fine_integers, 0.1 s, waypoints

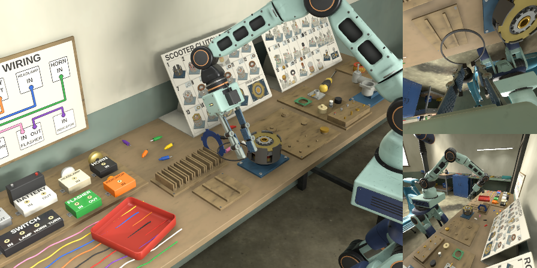R 416 176 967, -56 10 -82, -17 -99 -1, 35. Base. Camera -227 1211 1778, 52 -67 -53, -80 -60 -2
41552,17563,96684,-29354,2506,9118,3486,0,0,0

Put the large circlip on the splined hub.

41007,14185,96377,-29416,2385,9235,2698,52,44,1
